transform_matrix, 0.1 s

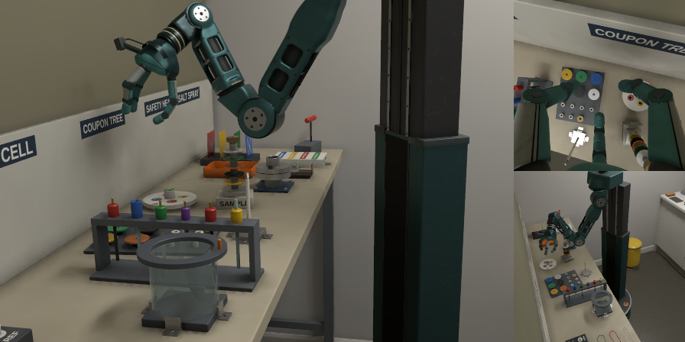R 488 -135 262, 42 -4 -91, -64 -72 -26, 67, tips 0 -42 153, 36 21 153, -36 21 153. Base. Camera 556 1210 423, -23 -95 -23, -97 25 -3
matrix: 0.644 -0.642 0.415 0.488 -0.693 -0.720 -0.037 -0.135 0.323 -0.264 -0.909 0.262; gripper: 0.067; thumb: 0.000 -0.042 0.153; index: 0.036 0.021 0.153; middle: -0.036 0.021 0.153
base: 0.000 0.000 0.000

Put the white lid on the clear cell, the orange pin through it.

matrix: 0.538 -0.792 0.289 0.467 -0.821 -0.570 -0.032 -0.189 0.190 -0.220 -0.957 0.227; gripper: 0.068; index: 0.037 0.021 0.153; middle: -0.037 0.021 0.153
